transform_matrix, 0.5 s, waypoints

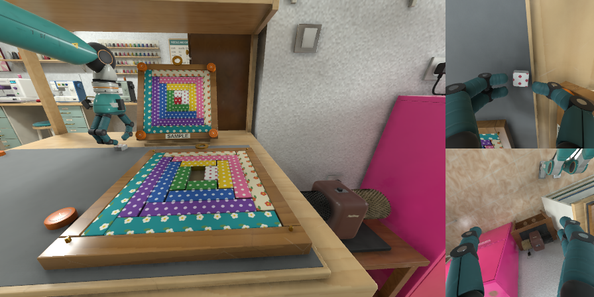R 294 -419 335, 0 0 -100, 0 100 0, 126, tips 0 -75 146, 12 74 147, -12 74 147. L 514 481 37, -5 0 -100, 98 17 -5, 35, tips 0 27 129, 12 -25 131, -12 -25 131. Base. Head 18 22. Camera 188 28 197, 88 28 -37, 30 -95 0
right matrix: -1.000 -0.001 -0.001 0.294 -0.001 1.000 -0.003 -0.419 0.001 -0.003 -1.000 0.335; gripper: 0.126; thumb: 0.000 -0.075 0.146; index: 0.012 0.074 0.147; middle: -0.012 0.074 0.147
left matrix: -0.170 0.984 -0.045 0.514 0.986 0.170 -0.004 0.481 0.003 -0.045 -0.999 0.037; gripper: 0.035; thumb: 0.000 0.027 0.129; index: 0.012 -0.025 0.131; middle: -0.012 -0.025 0.131
base: 0.000 0.000 0.000
head: 0.309 0.384

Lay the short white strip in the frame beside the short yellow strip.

right matrix: -1.000 -0.001 -0.001 0.295 -0.001 1.000 -0.003 -0.418 0.001 -0.003 -1.000 0.334
left matrix: -0.161 0.986 -0.046 0.514 0.987 0.161 -0.004 0.481 0.003 -0.046 -0.999 0.022; thumb: 0.000 0.026 0.129
